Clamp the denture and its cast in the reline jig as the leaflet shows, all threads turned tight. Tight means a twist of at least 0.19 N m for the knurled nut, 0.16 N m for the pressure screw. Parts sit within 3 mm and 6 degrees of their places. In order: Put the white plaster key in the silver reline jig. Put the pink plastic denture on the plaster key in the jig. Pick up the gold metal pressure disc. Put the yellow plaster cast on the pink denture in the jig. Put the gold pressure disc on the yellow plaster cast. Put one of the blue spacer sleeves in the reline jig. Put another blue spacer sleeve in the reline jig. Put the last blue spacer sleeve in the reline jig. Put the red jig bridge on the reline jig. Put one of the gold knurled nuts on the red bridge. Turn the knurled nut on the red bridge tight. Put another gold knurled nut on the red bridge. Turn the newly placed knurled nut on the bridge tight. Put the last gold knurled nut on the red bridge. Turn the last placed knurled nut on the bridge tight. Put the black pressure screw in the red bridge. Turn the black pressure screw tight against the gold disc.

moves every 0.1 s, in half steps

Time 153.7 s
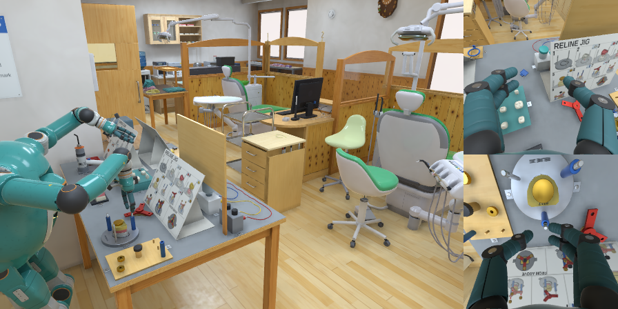C520 R391670555502600502451499587023t500479645i512520646m488520646e371621482 L373622647580557516523495403073t500546645i512455647m488456647e287604700

R555462437500566502500
R569496422503582504500
R573516420502586502500
R572526418500586502500e484500468
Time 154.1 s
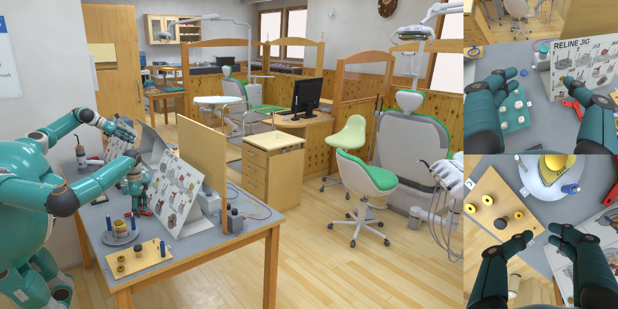C520 R407668537501600502513498599023t500479645i512520646m488520646e368619474 L373622647580557516523495403073t500546645i512455647m488456647e287604700

R572526418500586502500
R572526418500586500500
R570528418500586500500
R564522427500576500500
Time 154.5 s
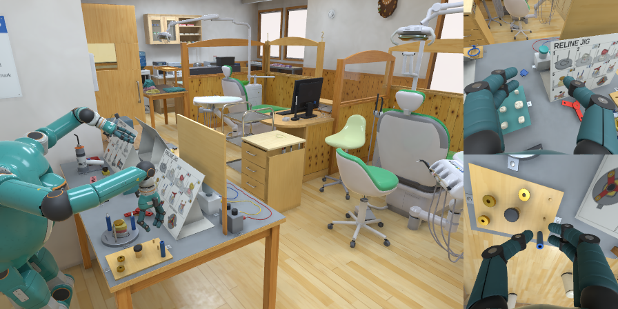C520 R422674519500600501570499571023t500479645i512520646m488520646e366620471 L373622647580557516524495403073t500546645i512455647m488456647e287604700

R552518442500562500500
R537512461500546500500
R524508473500530498500
R512504486500514498500
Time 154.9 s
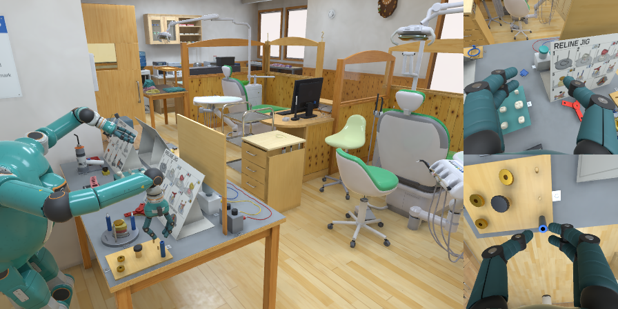C520 R429676511500600501589500546023t500479645i512520646m488520646e366622472 L373622647580557516524495403073t500546645i512455647m488456647e287604700

hold
R502500500
R500500502498500500500
hold
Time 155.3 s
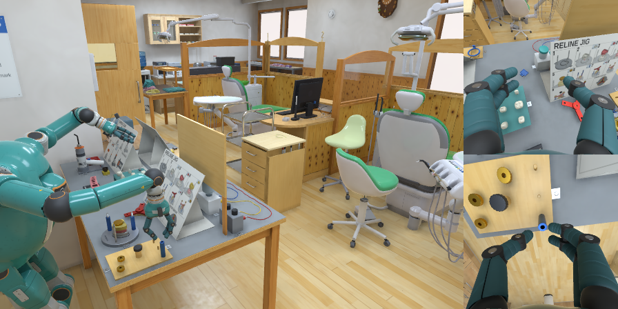C520 R430676511500600501589500546023t500479645i512520646m488520646e366622472 L373622647580557516524495403073t500546645i512455647m488456647e287604700

hold
R500510500t500498500i500502500m500502500
R498522502500500498500
R498534502
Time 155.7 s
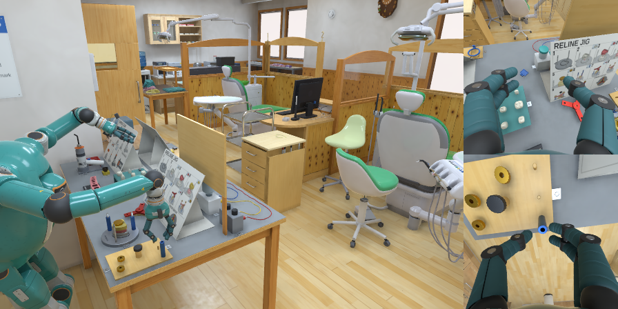C520 R429679511500600500589500546026t500478645i512521646m488521646e366623472 L373622647580557516524495403073t500546645i512455647m488456647e287604700

R500538502
R500532500e500506500
R500520500
hold
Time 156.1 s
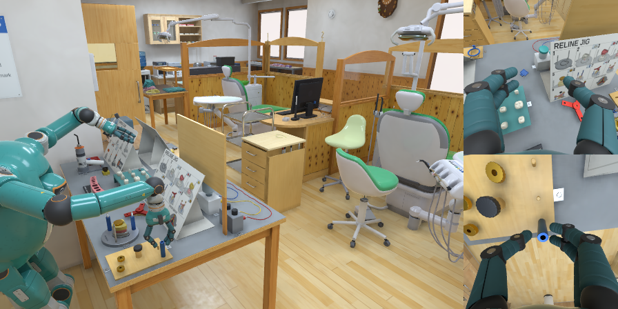C520 R429685511500600500589500546027t500477645i512522646m488522646e366625472 L373622647580557516523495403073t500546645i512455647m488456647e287604700

hold
R500500500
hold
Rt500503500i500497500m500496500
R500500498t500504500m500495500
Ri500496500
R502502498t500504500i500496500m500495500
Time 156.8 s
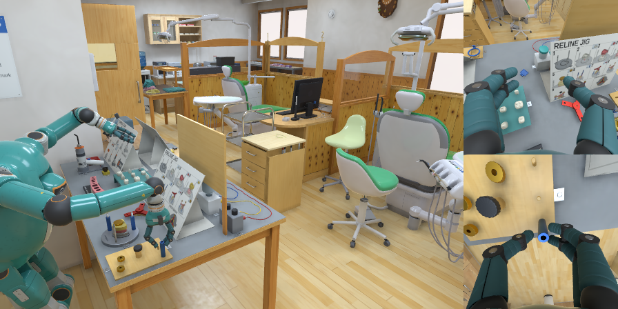C520 R429685511501600500589499546020t500481645i512519646m488518647e366625471 L373622647580557516524495403073t500546645i512455647m488456647e287604700

Rt500504500m500495500
R500500500t500504500i500496500m500495500
Rt500504500m500495500
Rt500504500i500496500m500496500
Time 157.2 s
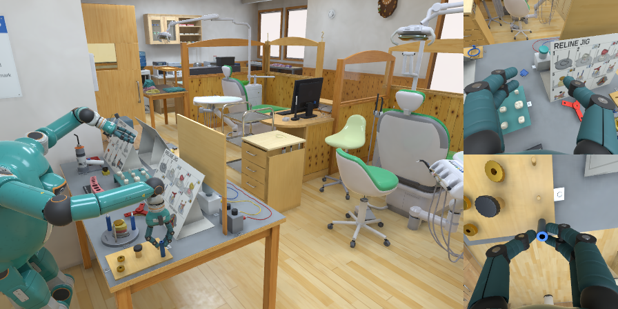C520 R429685511500600500589499546012t500485645i512515646m488513647e366625472 L373622647580557516524495403073t500546645i512455647m488456647e287604700

Rt500504500
Rt500501500i500501500m500499500
R500498500t500505498i500496499m500495498
R500484500t500510495i500492497m500491496
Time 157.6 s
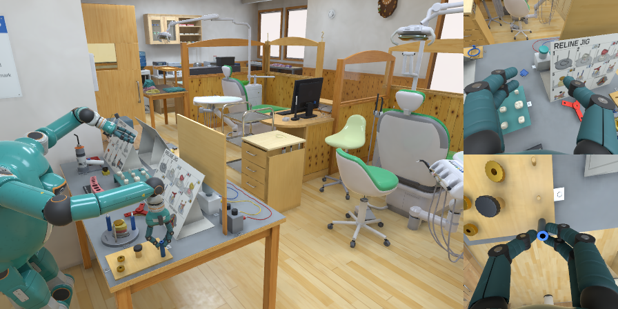C520 R429685511500600500589499546009t500486645i512515646m488511647e366625472 L373622647580557516524495403073t500546645i512455647m488456647e287604700

R500464500t500514493i500488495m500489495
R498438500m500491496
R492420503500502500500i500488496
R473414509500506500500
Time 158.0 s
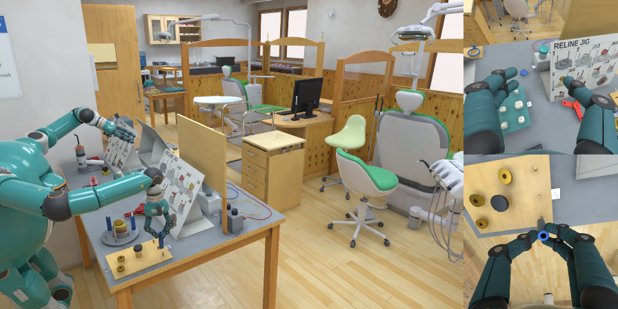C520 R429673511501600500589499545005t500488644i512514646m488508645e366620471 L373622647580557516523495403073t500546645i512455647m488456647e287604700

R450420517500512500500t500512495
R426438528500518500500i500488495
R410458533502520498500
R405470534502522498500e475476466
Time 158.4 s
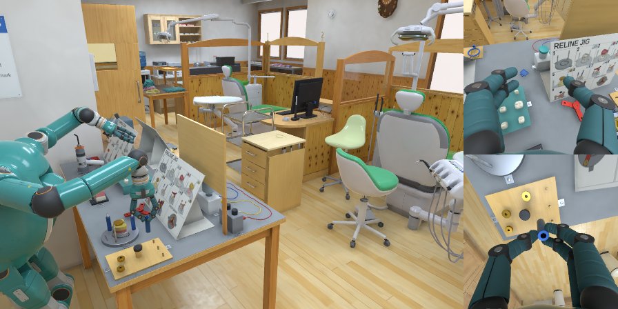C520 R414659517502600500594498535005t500488644i512514646m488508645e362614465 L373622647580557516523495403073t500546645i512455647m488456647e287604700

R403474536502524500500
R401474537502524502500
R401474537502522500500
R403474536502522500500
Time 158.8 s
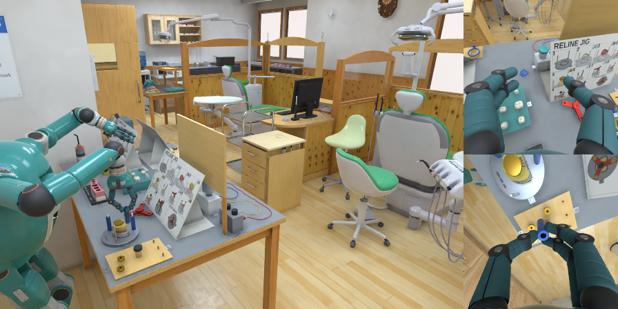C520 R393653524504600500598496518005t500488644i512514646m488508645e357609460 L373622647580557516523495403073t500546645i512455647m488456647e287604700

R407480535502522502500
R426504528502518502500
R451530519502512502500
R476534511502506502500
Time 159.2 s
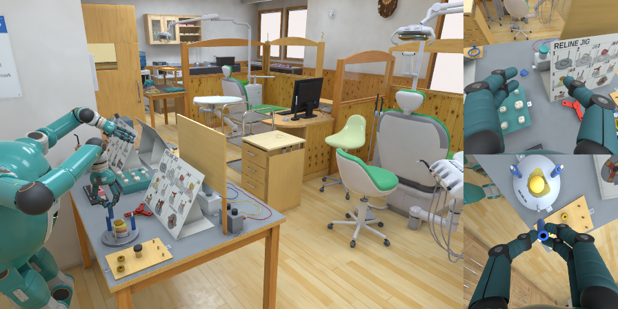C520 R377653530504600500600496505005t500488644i512514646m488508645e357608459 L373622647580557516524495403073t500546645i512455647m488456647e287604700

R492524503
R500514500
R500508500
hold
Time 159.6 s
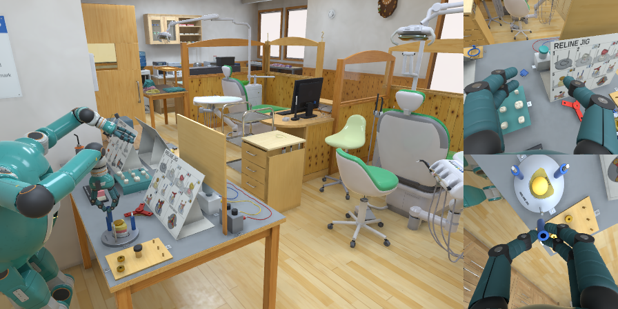C520 R376657531504600501600496504005t500488644i512514646m488508645e357610459 L373622647580557516523495403073t500546645i512455647m488456647e287604700

R500502500i500487495m500493498
hold
hold
hold
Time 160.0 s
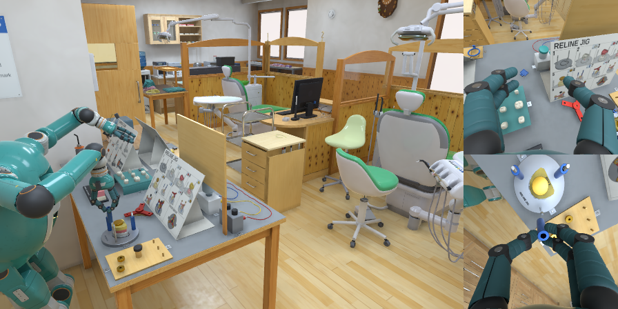C520 R376657531504600501600496504005t500488644i512514646m488508646e357610459 L373622647580557516523495403073t500546645i512455647m488456647e287604700

R501508508502500498500
R501518516503500495500
R501522514e505504503
R499518506
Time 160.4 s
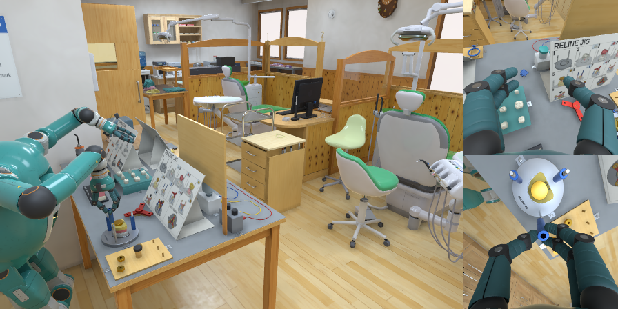C520 R377661533506600502600494504005t500488644i512514646m488508646e358611459 L373622647580557516524495403073t500546645i512455647m488456647e287604700

R500510502
hold
hold
hold
R498502500
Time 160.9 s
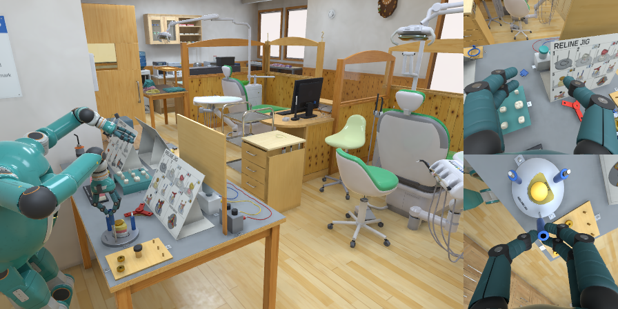C520 R377662533506600502600494504005t500488644i512514646m488508646e358611460 L373622647580557516523495403073t500546645i512455647m488456647e287604700

R498504500
R500508500
R500510500
R500500500
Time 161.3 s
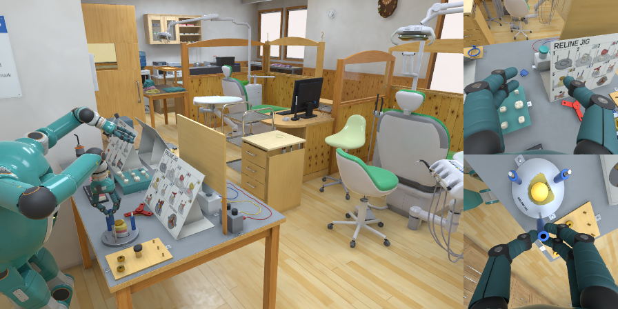C520 R376662533506600502600494504005t500488644i512514646m488508646e358612460 L373622647580557516524495403073t500546645i512455647m488456647e287604700

R500498500500500500500
Ri500486494
hold
hold
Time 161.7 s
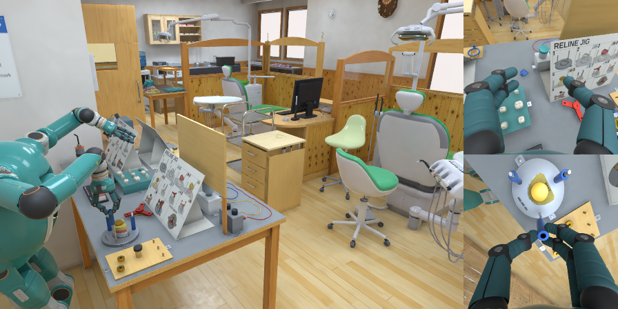C520 R376662533506600502600494504005t500488644i512514646m488508646e358611460 L373622647580557516523495403073t500546645i512455647m488456647e287604700

hold
R500502500
R500506500
R500510500
R500500500
hold
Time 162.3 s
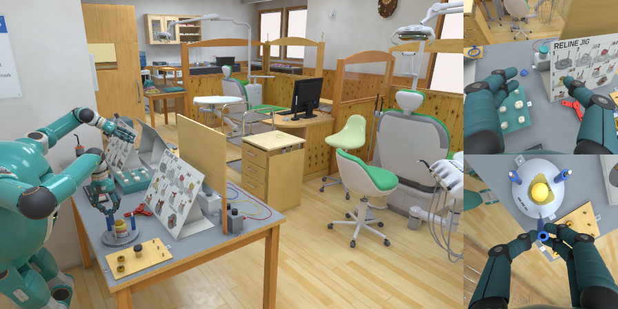C520 R376662533506600502600493504005t500488644i512513646m488508646e358612459 L373622647580557516524495403073t500546645i512455647m488456647e287604700

R502500500
hold
hold
hold
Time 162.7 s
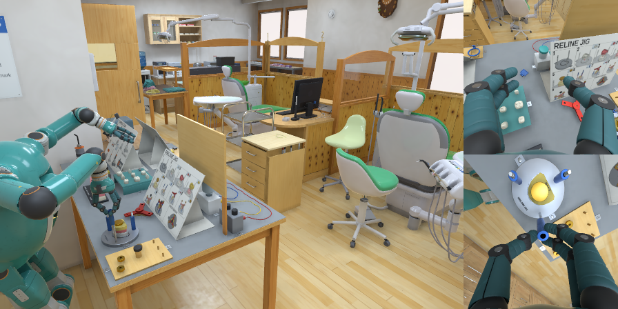C520 R376662533506600502600494504005t500488644i512513646m488508646e358612460 L373622647580557516523495403073t500546645i512455647m488456647e287604700

hold
R500502498
hold
R502502498
R504502499
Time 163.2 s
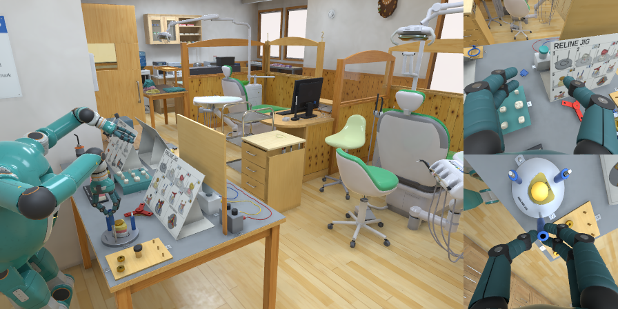C520 R377662533506600502600493504005t500488644i512513646m488508646e358612459 L373622647580557516523495403073t500546645i512455647m488456647e287604700

R504502501
R501502504
hold
R498502502
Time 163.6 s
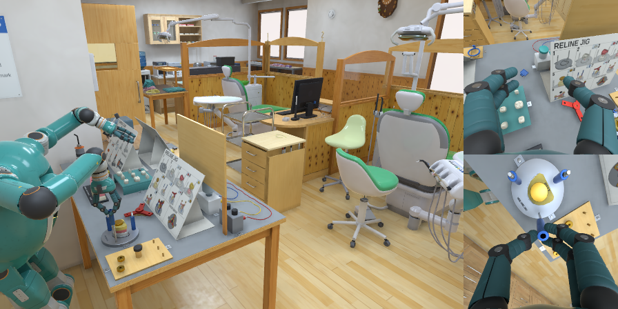C520 R377662534506600502600494504005t500488644i512513646m488508646e358612460 L373622647580557516524495403073t500546645i512455647m488456647e287604700

R496502501
hold
R498500498
R499500496
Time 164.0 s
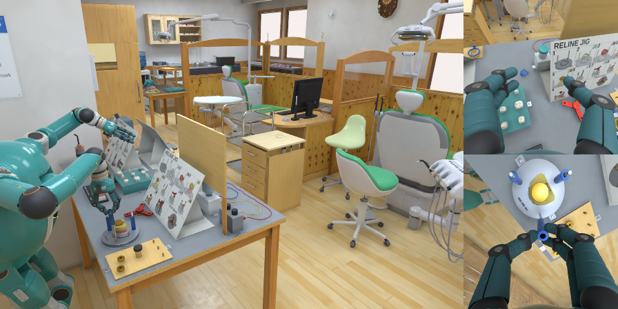C520 R376662534506600502600494504005t500488644i512513646m488508646e358612460 L373622647580557516524495403073t500546645i512455647m488456647e287604700

hold
R502502498
R504502497
hold
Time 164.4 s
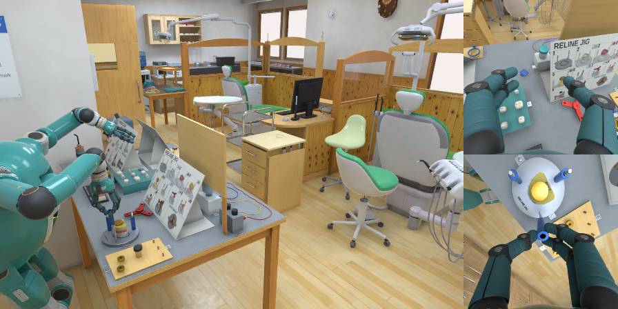C520 R376662533506600502600493504005t500488644i512513646m488508646e357612459 L373622647580557516523495403073t500546645i512455647m488456647e287604700

R502502502
R501502504
hold
hold
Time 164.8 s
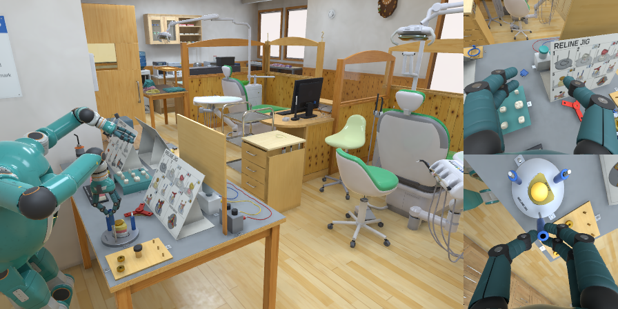C520 R377662533506600502600494504005t500488644i512513646m488508646e358612459 L373622647580557516524495403073t500546645i512455647m488456647e287604700

hold
R500504500
R500508500
R500512500
R500500500
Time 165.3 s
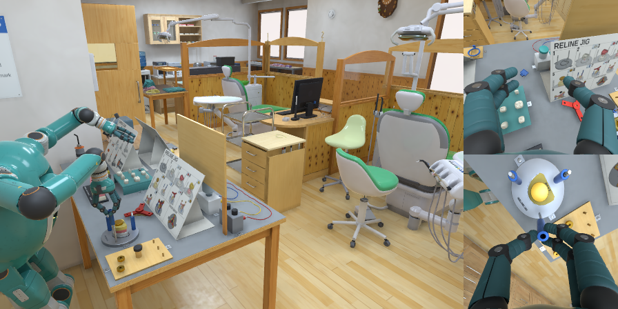C520 R376663533507600502600493504005t500488644i512513646m488508646e358612459 L373622647580557516524495403073t500546645i512455647m488456647e287604700

hold
hold
hold
hold
hold
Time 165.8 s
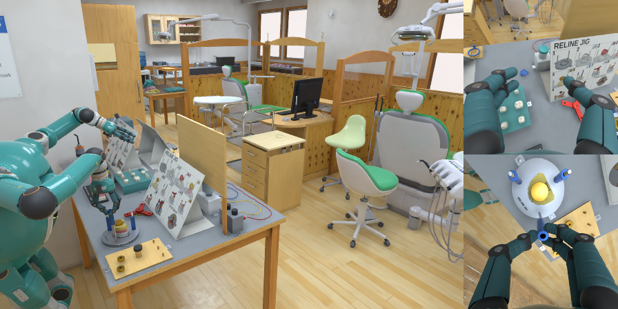C520 R376662533506600502600494504005t500488644i512513646m488508646e358612459 L373622647580557516523495403073t500546645i512455647m488456647e287604700

hold
R500502498
R499502496
R501502496
R504502497
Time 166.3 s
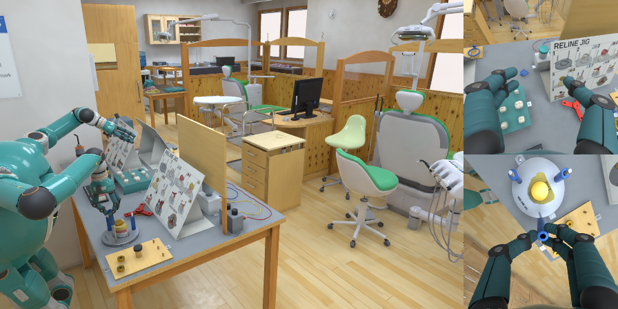C520 R376662533506600502600493504005t500488644i512513646m488508646e357612459 L373622647580557516523495403073t500546645i512455647m488456647e287604700

R504502499
R504502501
R503502504
R501502504
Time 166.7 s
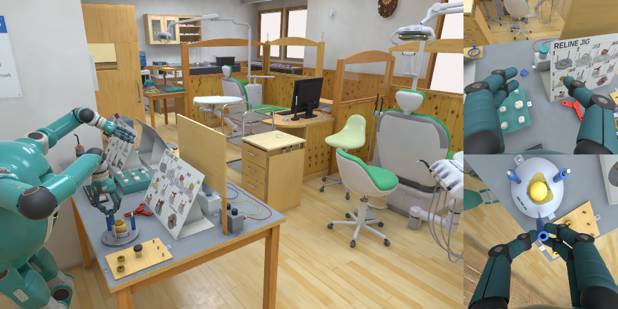C520 R377662533506600502600494504005t500488644i512513646m488508646e358612459 L373622647580557516524495403073t500546645i512455647m488456647e287604700

R501502504
R499502504
hold
R496502503
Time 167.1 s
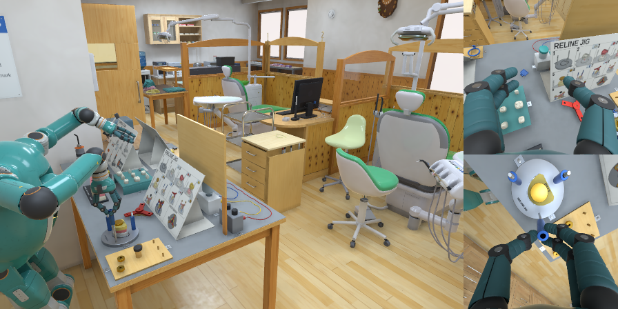C520 R377662534506600502600494504005t500488644i512513646m488508646e358612460 L373622647580557516524495403073t500546645i512455647m488456647e287604700

R496502501
R496502499
R497502496
hold
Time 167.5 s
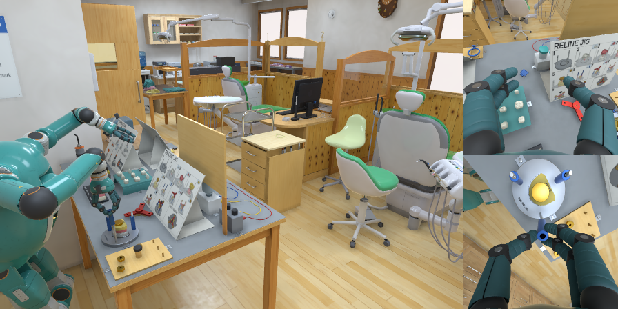C520 R376662534506600502600493504005t500488645i512513646m488508646e358612460 L373622647580557516523495403073t500546645i512455647m488456647e287604700

R499502496
R501500496
R503500495
hold
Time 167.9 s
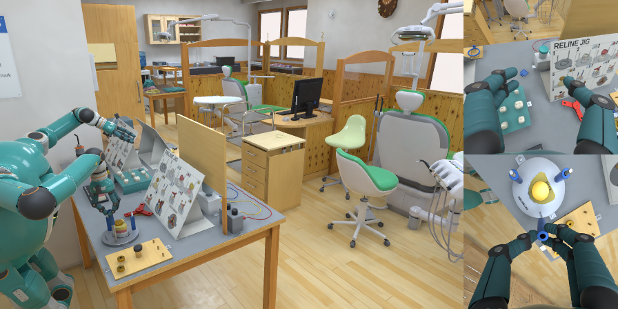C520 R376662533506600502600493504005t500488645i512513646m488508646e357612459 L373622647580557516523495403073t500546645i512455647m488456647e287604700

R504502499
hold
R502502502
R501502504
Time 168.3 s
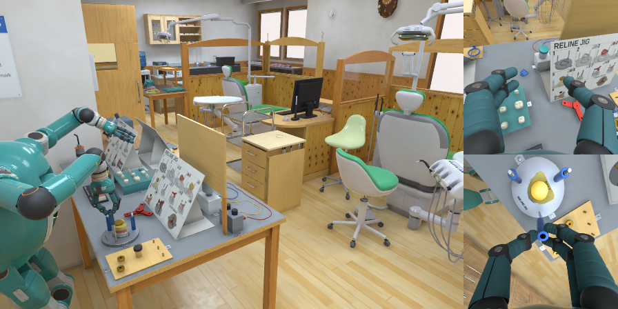C520 R377662533506600502600494504005t500488645i512513646m488508646e357612459 L373622647580557516524495403073t500546645i512455647m488456647e287604700

hold
hold
hold
R500504500
R500508502
